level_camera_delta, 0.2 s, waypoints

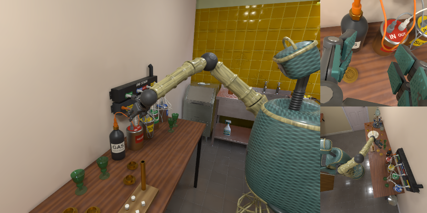R -152 423 960, -41 69 59, 80 -3 59, 60. Base. Camera 804, 0 35 94, 100 -1 0

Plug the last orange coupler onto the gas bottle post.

done
